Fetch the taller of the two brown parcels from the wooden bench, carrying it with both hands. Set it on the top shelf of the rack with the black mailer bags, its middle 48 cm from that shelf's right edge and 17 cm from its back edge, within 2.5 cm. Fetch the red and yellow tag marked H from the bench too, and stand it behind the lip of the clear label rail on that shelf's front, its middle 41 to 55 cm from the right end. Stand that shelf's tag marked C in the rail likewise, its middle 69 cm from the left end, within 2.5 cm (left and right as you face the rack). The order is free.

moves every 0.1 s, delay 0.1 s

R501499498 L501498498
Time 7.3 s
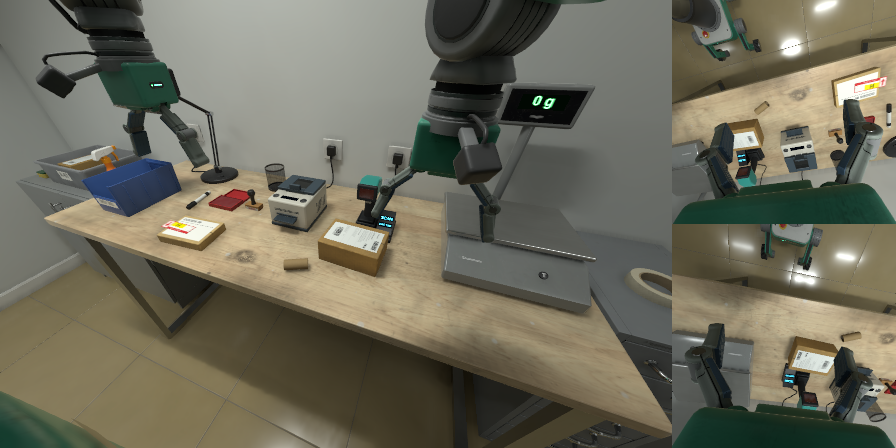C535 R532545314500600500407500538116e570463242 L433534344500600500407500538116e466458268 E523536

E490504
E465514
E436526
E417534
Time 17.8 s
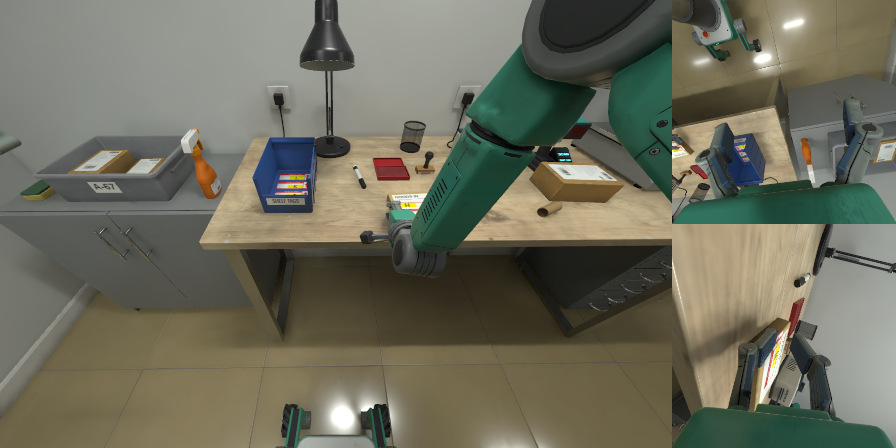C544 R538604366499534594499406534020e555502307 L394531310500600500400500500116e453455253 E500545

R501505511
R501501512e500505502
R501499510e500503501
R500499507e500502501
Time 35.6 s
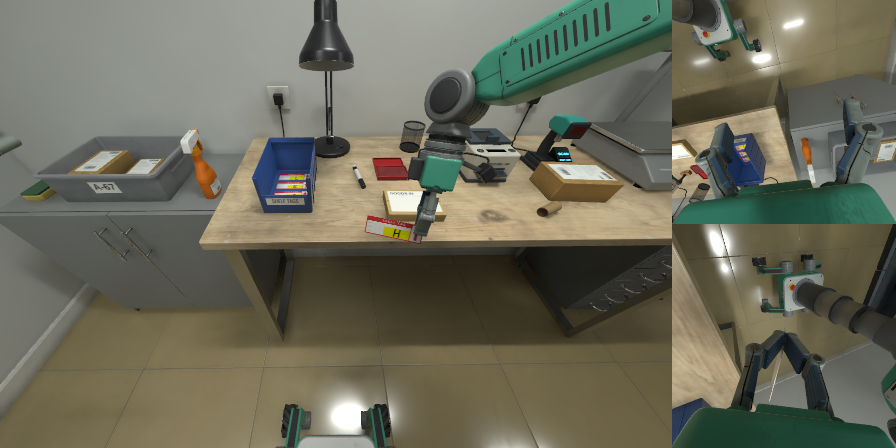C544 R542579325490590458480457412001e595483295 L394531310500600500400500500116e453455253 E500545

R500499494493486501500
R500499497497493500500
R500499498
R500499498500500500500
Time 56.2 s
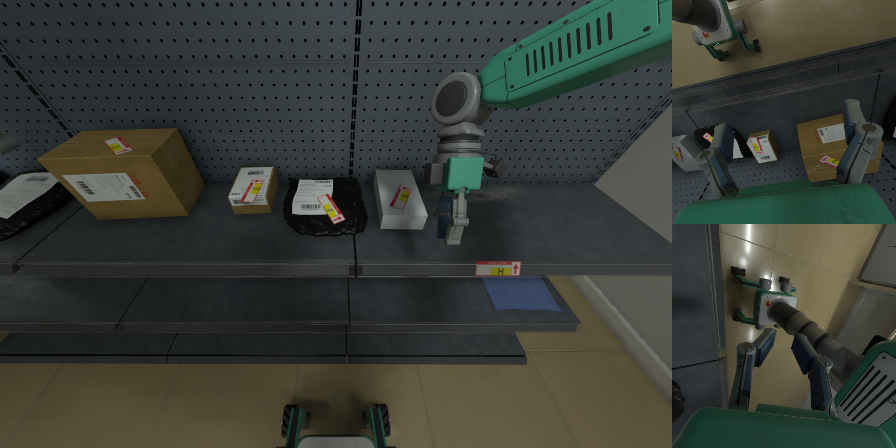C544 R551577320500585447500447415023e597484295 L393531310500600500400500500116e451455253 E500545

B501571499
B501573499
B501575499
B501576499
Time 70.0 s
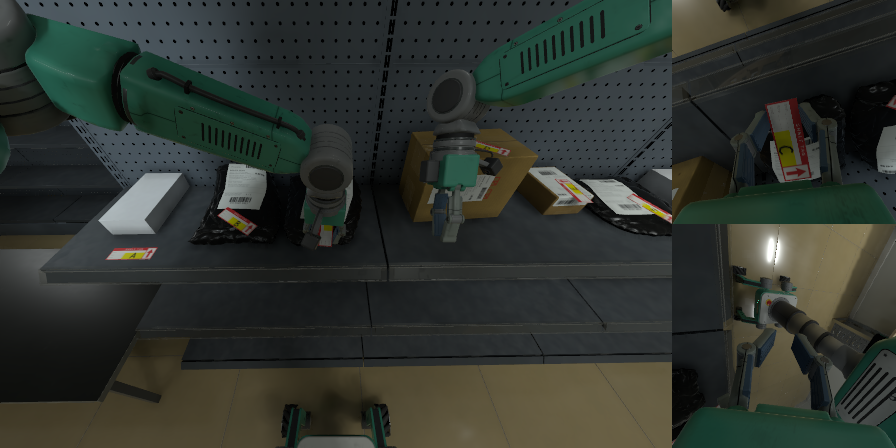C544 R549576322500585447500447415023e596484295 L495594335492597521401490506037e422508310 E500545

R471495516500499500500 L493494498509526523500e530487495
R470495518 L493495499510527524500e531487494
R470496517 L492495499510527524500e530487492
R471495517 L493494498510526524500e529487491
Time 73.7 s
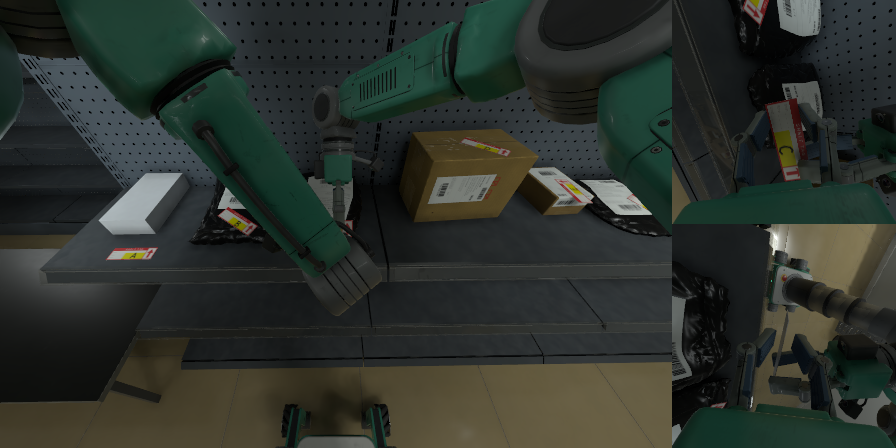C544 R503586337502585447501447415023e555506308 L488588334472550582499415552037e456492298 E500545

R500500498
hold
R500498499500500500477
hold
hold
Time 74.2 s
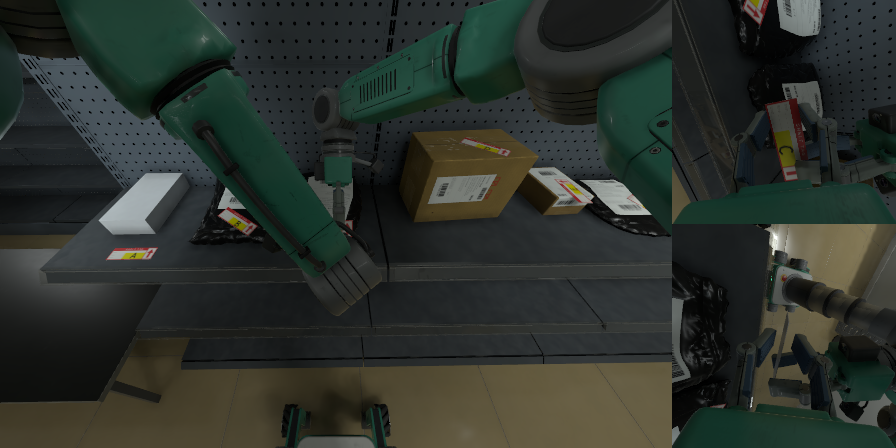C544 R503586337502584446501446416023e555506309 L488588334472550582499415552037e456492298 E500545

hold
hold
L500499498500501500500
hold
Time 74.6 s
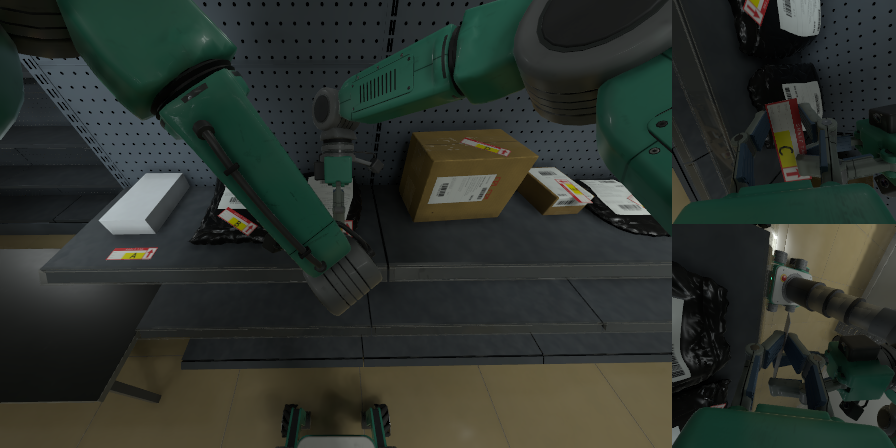C544 R503586337502584446500446416001e555507309 L488588334471550582499415552037e456492298 E500545

hold
hold
hold
L500499499500500500521
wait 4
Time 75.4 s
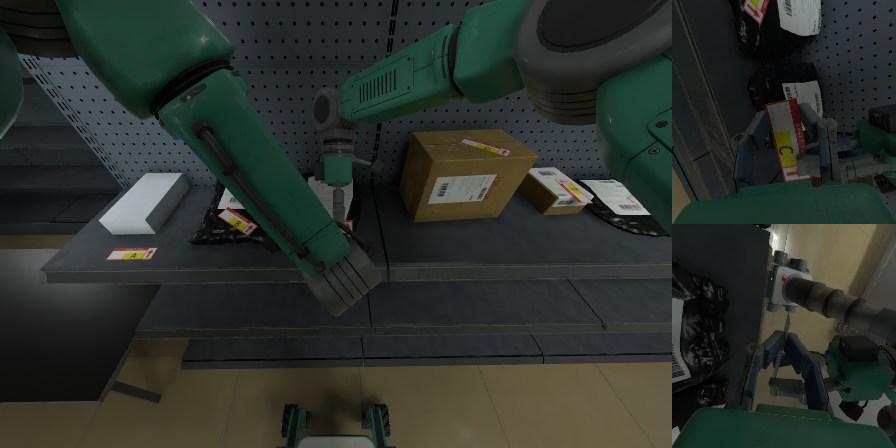C544 R503586337502584446501446416001e555507309 L488588334472550582499415552037e456492298 E500545

hold
L500497497
L501495495
L503493490
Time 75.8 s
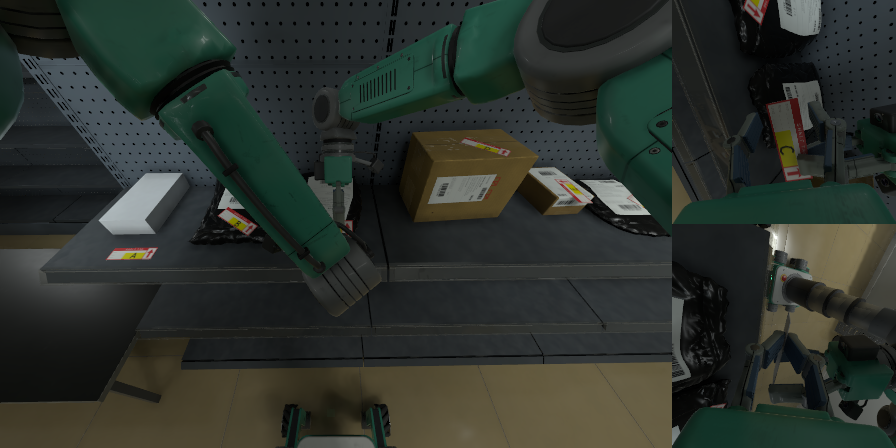C544 R503586337502584446501446416001e555507308 L488588334472551582499415552058e456492298 E500545

L504490485
L502488482
L496486482
L485485484e487488496
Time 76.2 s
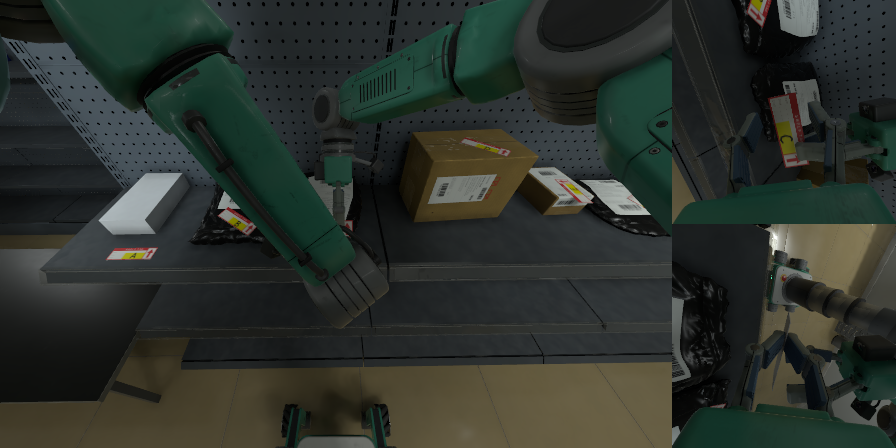C544 R503586337502584446501446416001e555507309 L489585329472551582499415552058e457489296 E500545

R500499499501500501500 L472485487e476486498
R499500499 L462485489499500499500e465483497
R499501498 L456485492496501499500e454481495
R499505498 L458486494491502497500e438480493
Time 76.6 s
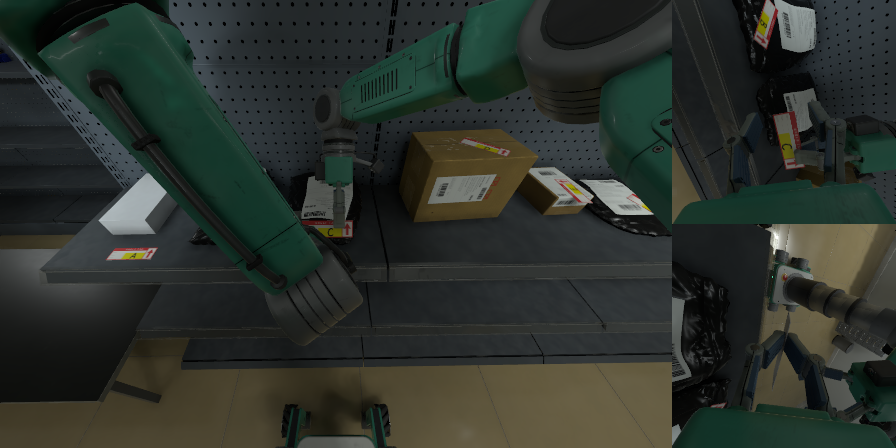C544 R503586337501585447501447415001e556506309 L479579323473551581499415553058e448482294 E500545

R500510498 L463488496484503494500
R500516497 L471490498476504491460
R500521496 L477490499470505489460
R499523496501500501500 L481490499466507487460e408511476
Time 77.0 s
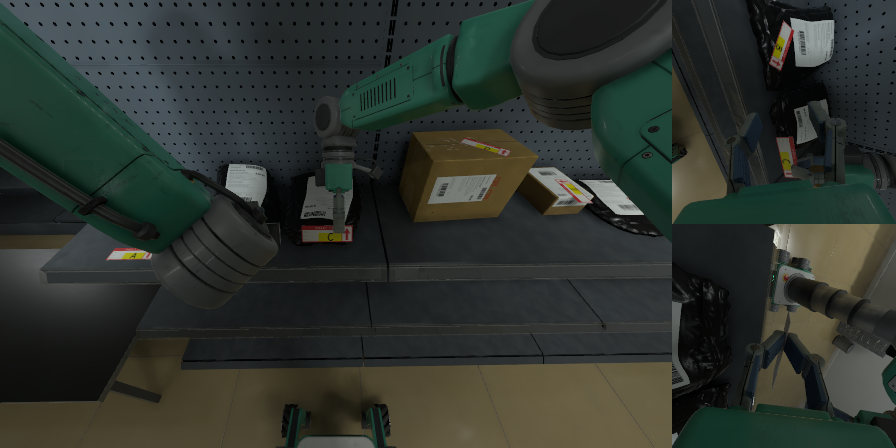C544 R503591337501585447501447415001e556508309 L464575322481570569495429570058e417475288 E500545

R500523496 L483490499465507486500e418525481
R500522497 L484490500467507487460e434533488
R501521497500500500500 L486491500469507488465e452536496
R502516497 L489492499475506490500
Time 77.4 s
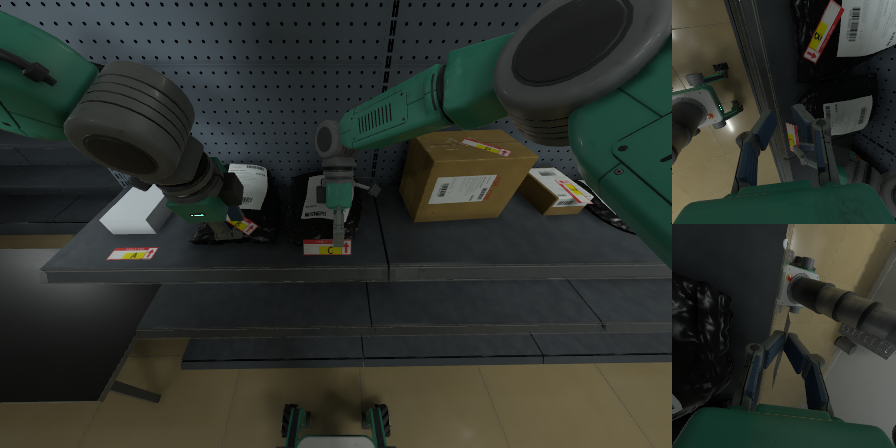C544 R503602336501585447501447415001e555515311 L456571322504597524494476597018e380486279 E500545

R502511498 L493494498482504493500
R502505498 L497495498489503497500
R502501498
hold
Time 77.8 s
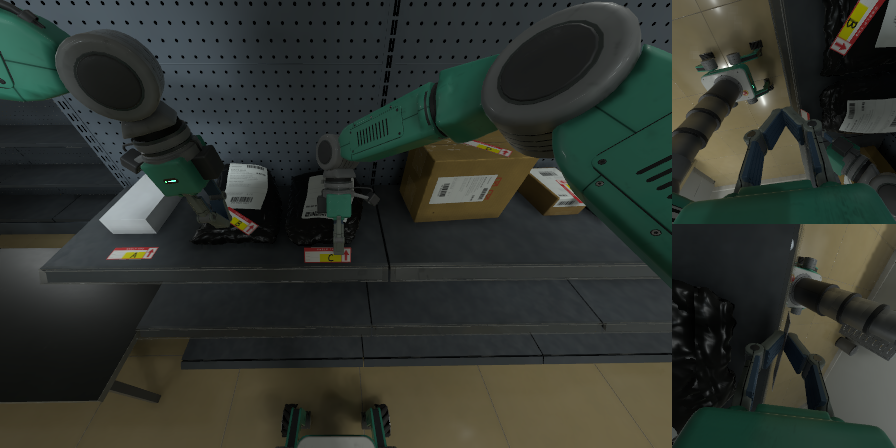C544 R503606335501585447501447415001e555517311 L453569322514599501498499600000e376491279 E500545

L502499498500500500500
hold
hold
hold
hold
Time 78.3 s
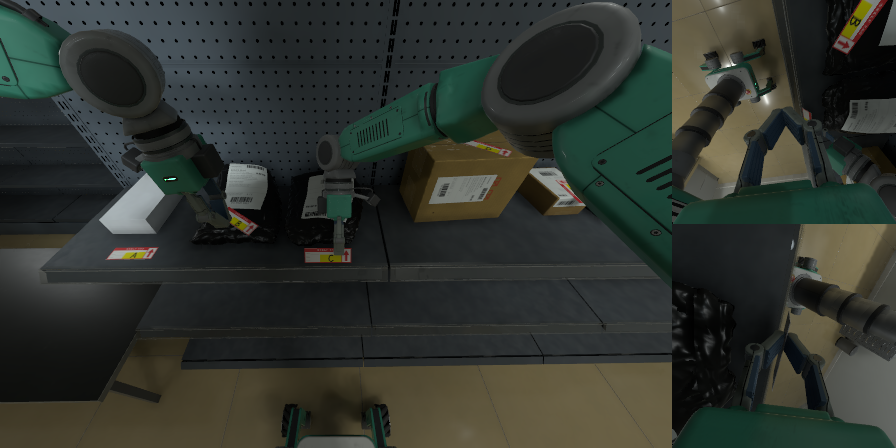C544 R503606335501585447501447415001e555517312 L453569322514599500499500600000e375491280 E500545

hold
hold
R502499498
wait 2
R501498499
R501500499
R501502498
R501505497
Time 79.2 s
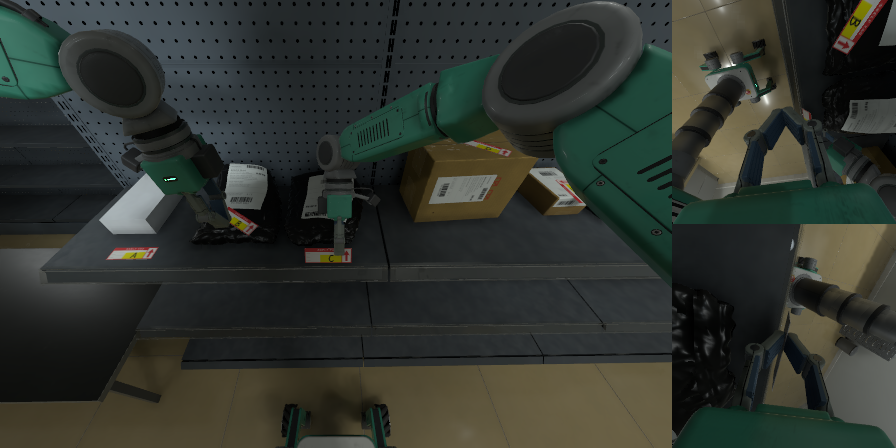C544 R504607335501585447501447415001e555517312 L453569322514599500499500600000e375491280 E500545

R501506497
R501506498
R501506498
R501505496
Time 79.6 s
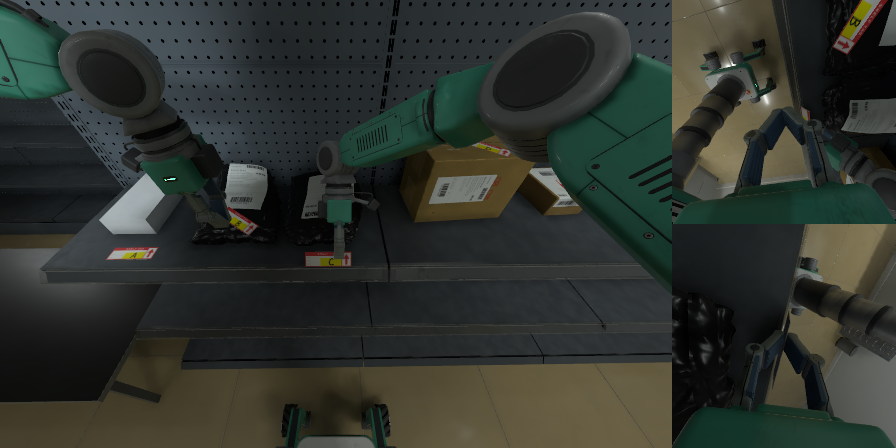C544 R504610334501585447501447415001e555518312 L453569322514599500499500600000e375491280 E500545

R501504494
R501504493
R501505492499500500500
R501503495
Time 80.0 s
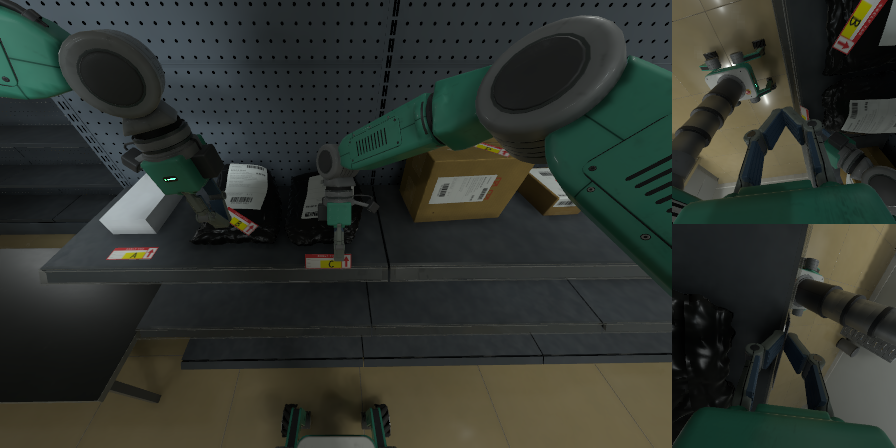C544 R504611333501585447501447415001e555519312 L453569322514599500499500600000e375491280 E500545

hold
hold
hold
R501499498500500500510
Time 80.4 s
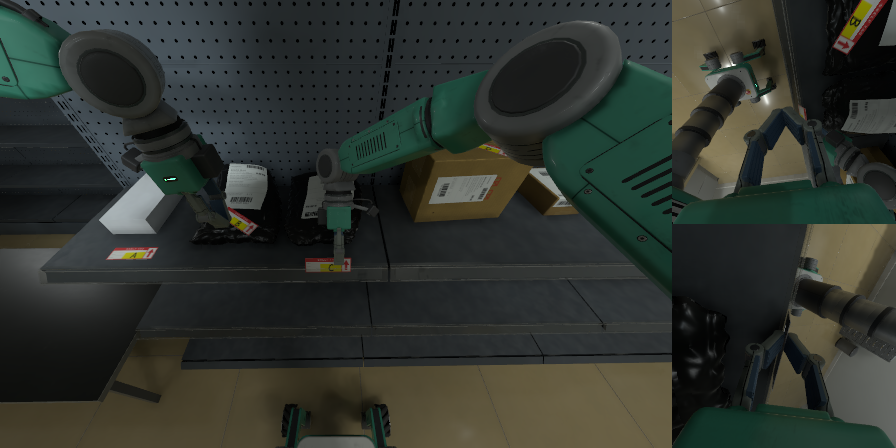C544 R503613333501585447501447415001e555519312 L453569322514599500499500600000e375491280 E500545

R501499498500500500508
hold
hold
hold
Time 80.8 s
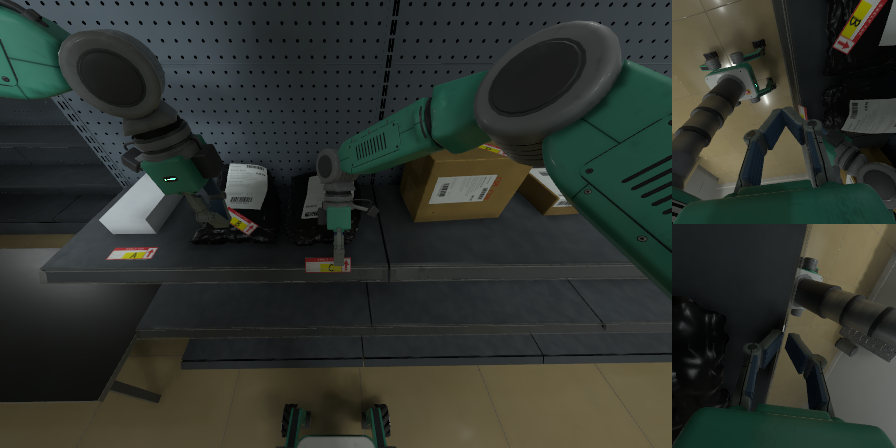C544 R503613332501584447501446416015e555519312 L453569322514599500499500600000e375491280 E500545

hold
R501497501
R502493504
R501489507502500500500
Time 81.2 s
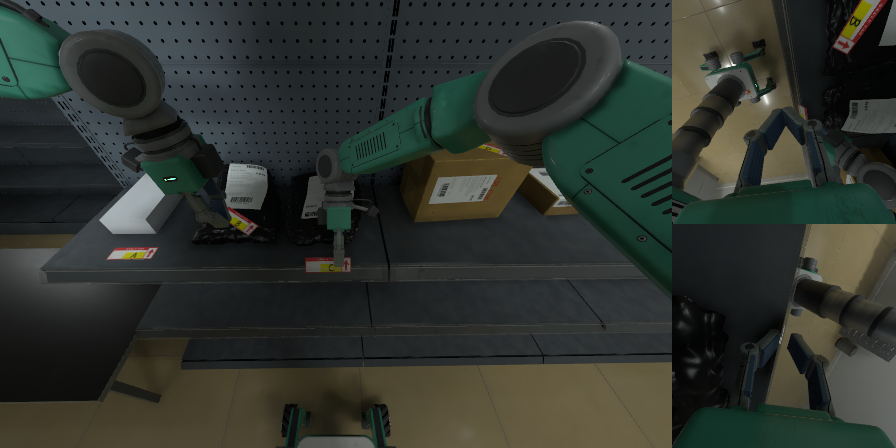C544 R503612333501585447501447415014e555519312 L453569322514599500499500600000e375491280 E500545

R499486508505500501500
R497488505511500501500
R494493501519500500500
R491498498525500500500
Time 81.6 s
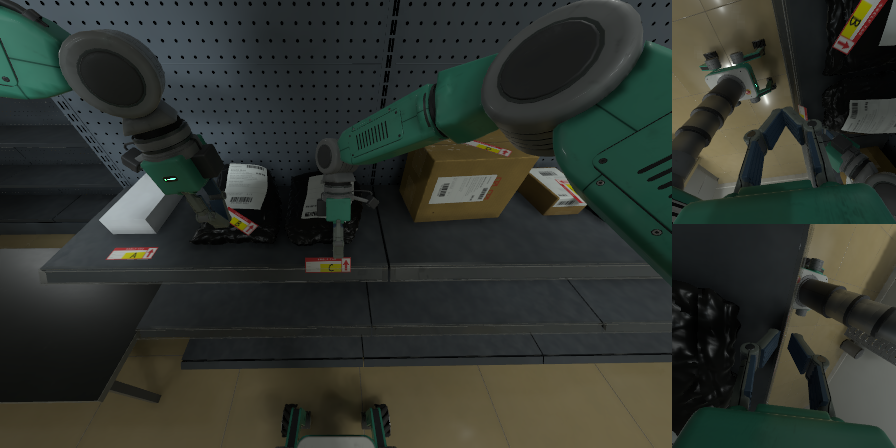C544 R502608336501590457502457410014e554510309 L453569321514599500499500600000e375491280 E500545

R490499497528500501500
R491499497526500501500 L501499499
R494498498520500501500e484476483
R497499498513500501486e491489491
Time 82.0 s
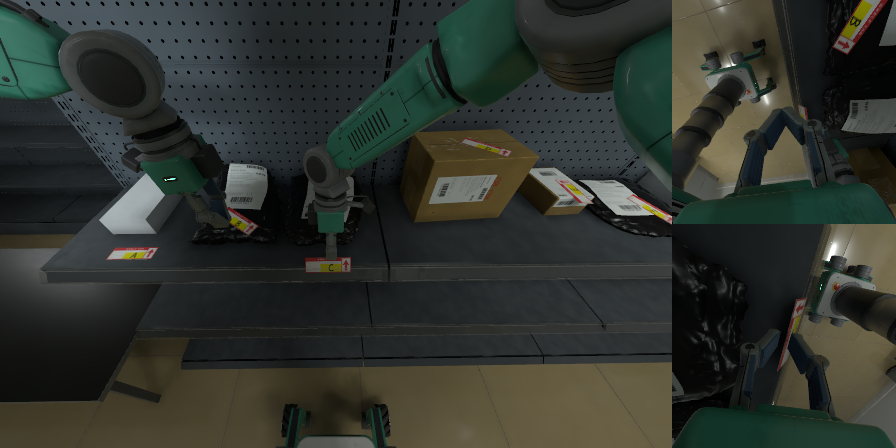C544 R499608335500599488502488401014e549497303 L453569322514599500499500600000e375492280 E500545

hold
R501499499
hold
hold
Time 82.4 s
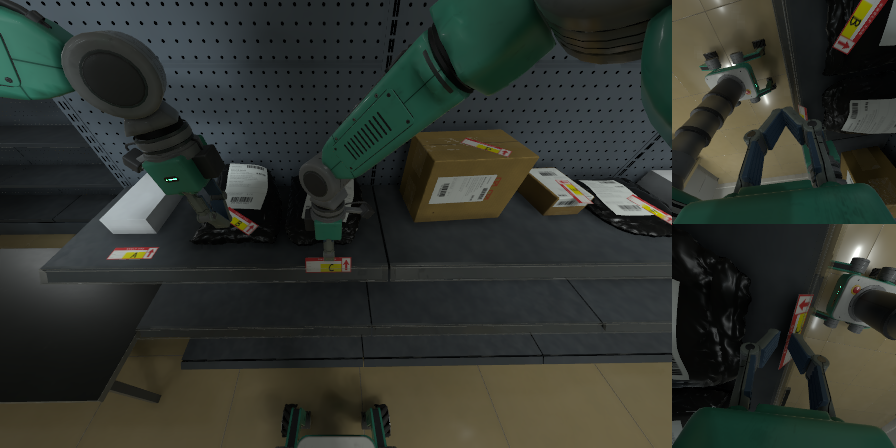C544 R498608335499600500502500400011e547494300 L453569322514599500499500600000e376491280 E500545

hold
R501500498
R500502496
R501504494
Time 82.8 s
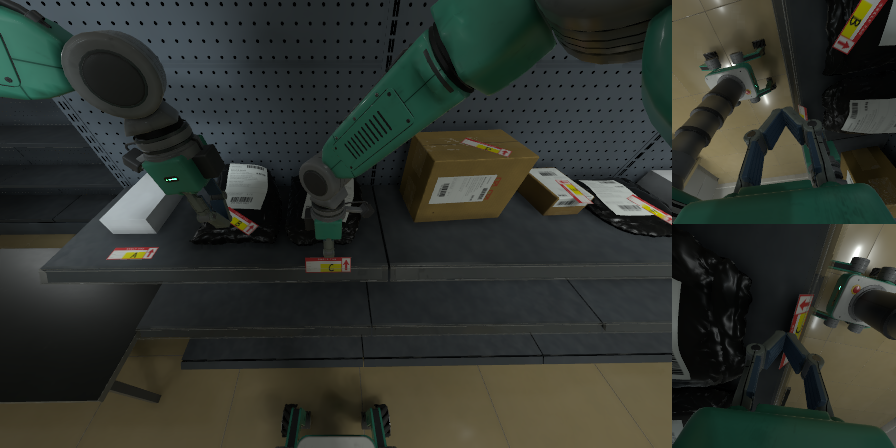C544 R498608335499600500502500400000e547494300 L453569322514599500499500600000e376491280 E500545

R501506493e498506503
R501507493e500507504
R501506493e501508505
R501506493e501507504
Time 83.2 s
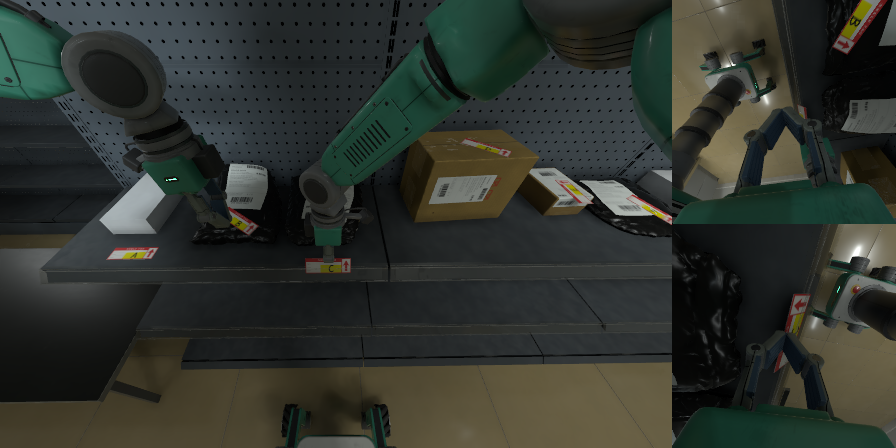C544 R498611333499600500502500400000e546495300 L453569322514599500499500600000e376491280 E500545

R501506493e499506503
R501505494e497505502
R501503496e497505502 L501498499
R501501497e498504502
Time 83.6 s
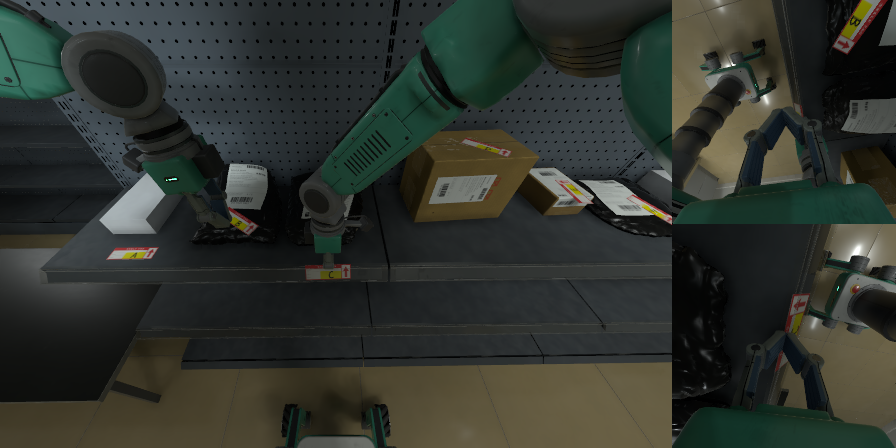C544 R497614331499600500502500400000e546496301 L453569322514599500499500600000e376492280 E500545

Re499504502
R501501498500500500500
hold
hold
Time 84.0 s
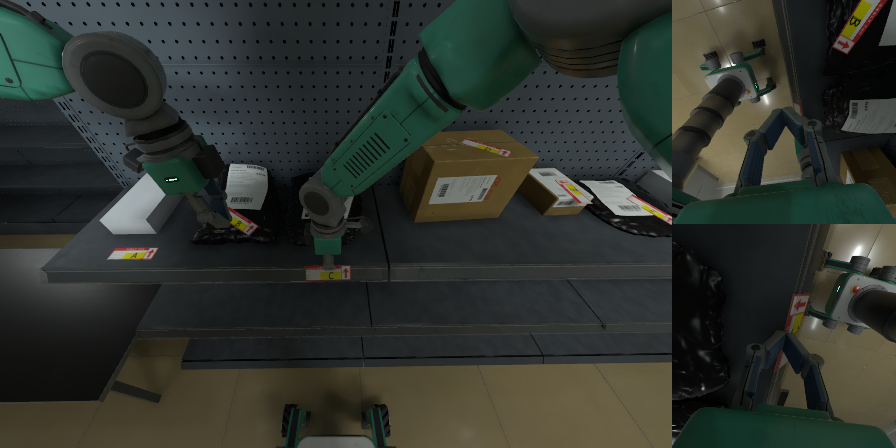C544 R497614331500600500502500400000e546496301 L453569322514599500499500600000e376492280 E500545

R501497498
R502492498
R504483499
R509475499
R519470497500500501500
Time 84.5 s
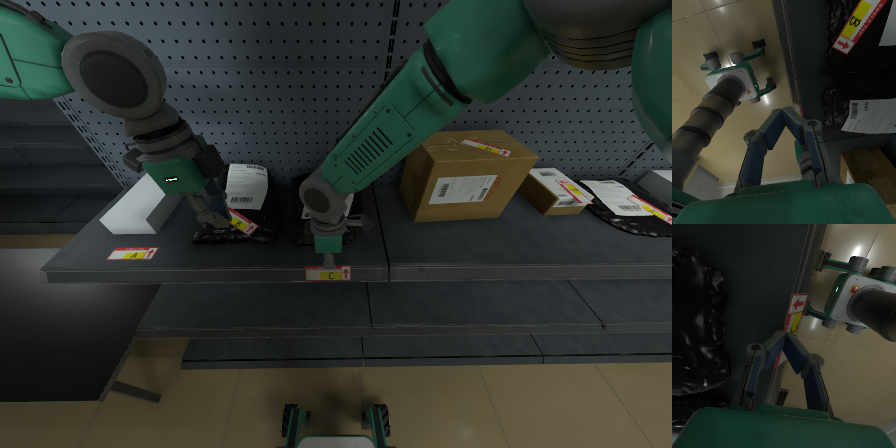C544 R498610330499600500502500400000e549492299 L453569322514599500499500600000e376491280 E500545

R529467495500500502500
R539465493500500503500
R545464491500500504500
R548463490500500504500e557476486
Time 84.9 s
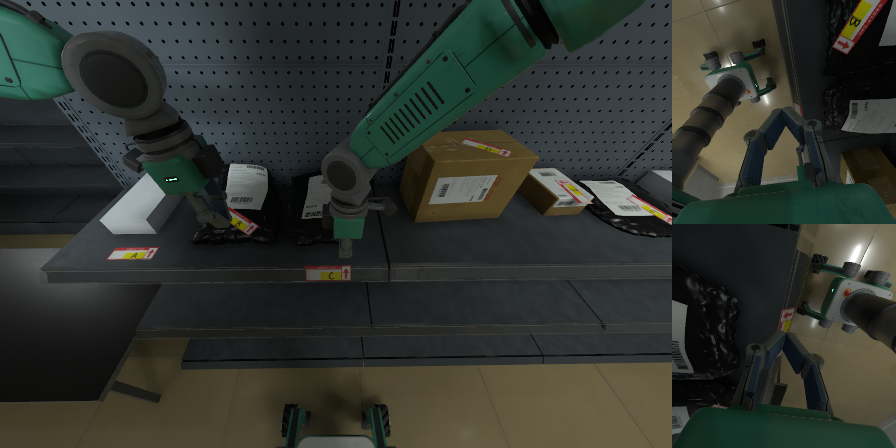C544 R509599329497600500502500400000e560482296 L453569322514599500499500600000e376492280 E500545

R548463490499500503500e558480483
R547464491499500503500
R547464491499500503500
R546465491500500503500
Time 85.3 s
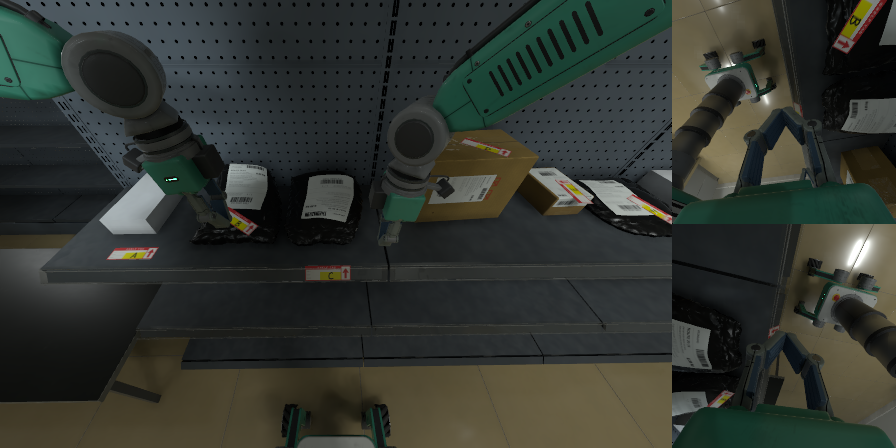C544 R528584325491600500502500400000e583472287 L453569322514599500499500600000e375492280 E500545

R542468492500500503500
R533475493
R522483496499500501500
R511491498
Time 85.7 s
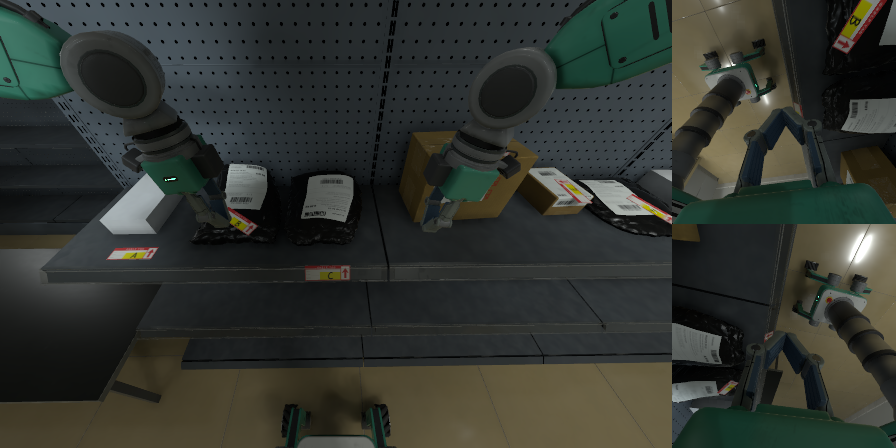C544 R544571322486599501502501400000e603468276 L452569322514599500499500600000e374492280 E500545

hold
hold
hold
hold
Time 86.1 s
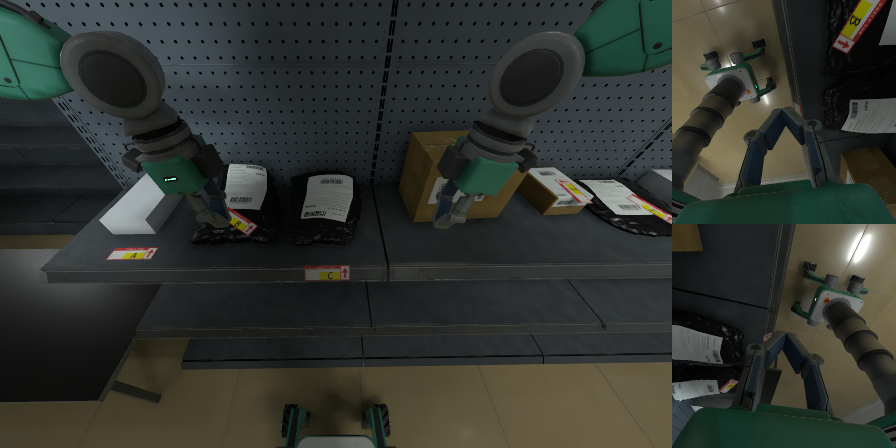C544 R547569322486599500502500400000e606468274 L452569322514599500499500600000e374492280 E500545

hold
B498498494
B493494484
B487490473
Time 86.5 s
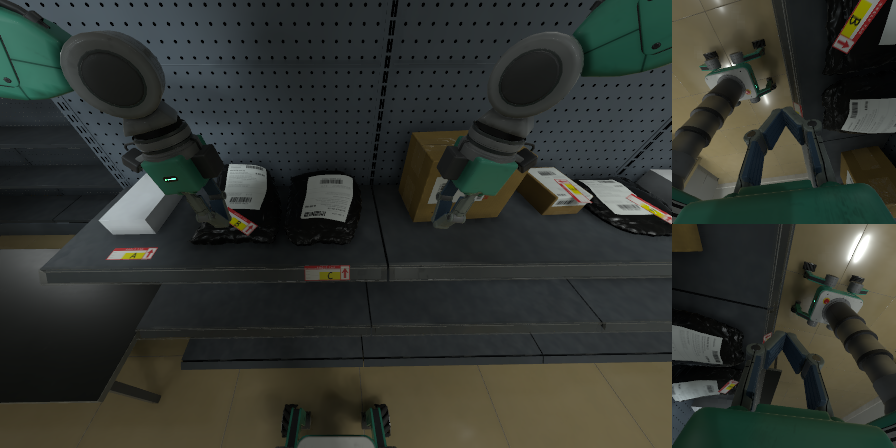C544 R547569322486599500502500400000e607468274 L452569322514599500499500600000e375492280 E500545

B482487462
B478484451
B473482442
B469480434
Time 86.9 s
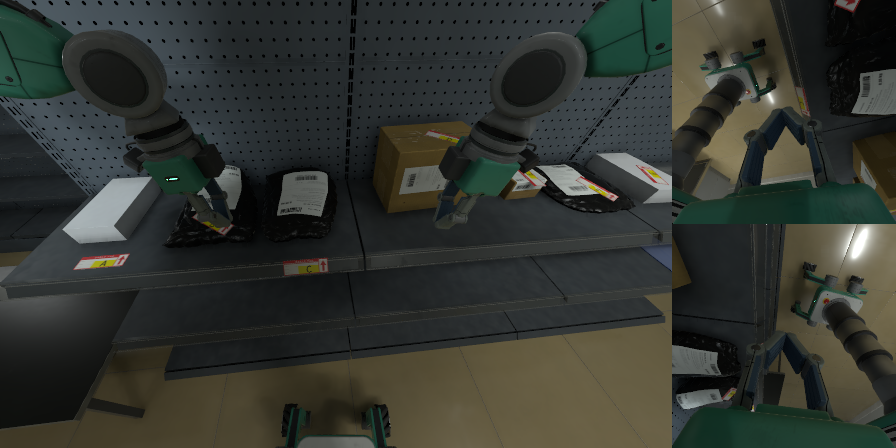C544 R548569322486599500502500400000e608468273 L453569322514599500499500600000e377491280 E500545

B466478427
B464476422
B463476419
B462476418
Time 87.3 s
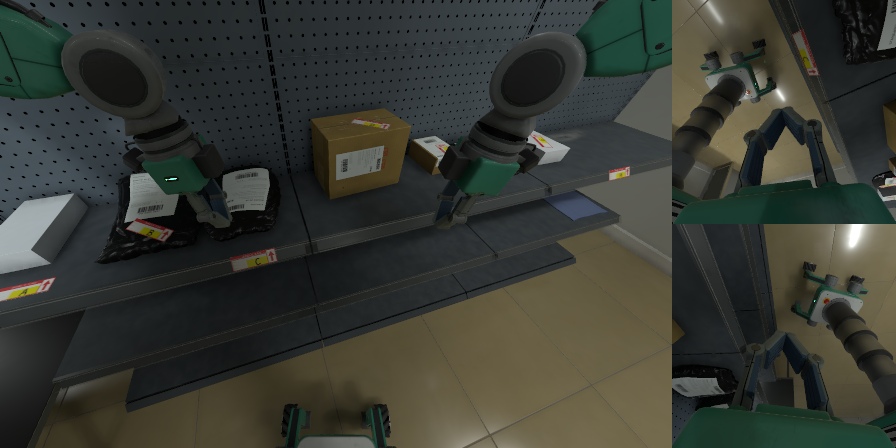C544 R547569322486599500502500400000e607468273 L453569322514599500499500600000e375491280 E500545

B462476418
B463476420
B465477424
B467478430
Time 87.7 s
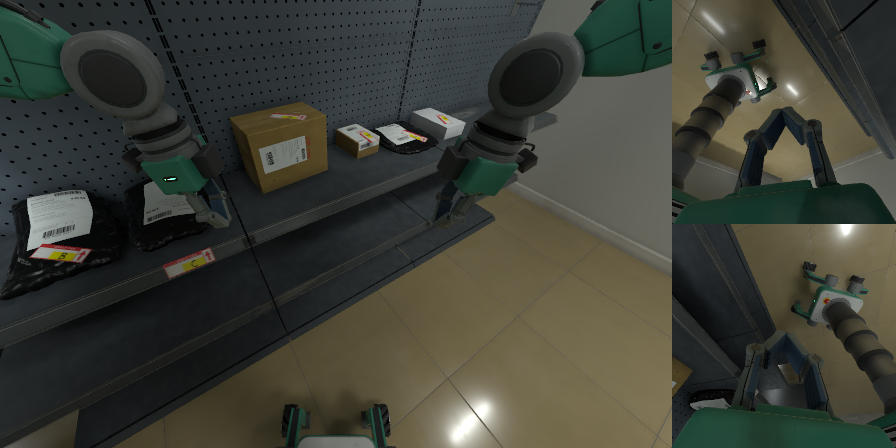C544 R547569322486599500502500400000e606468274 L452569322514599500499500600000e374492280 E500545

B471480437
B475483446
B480486456
B485489466
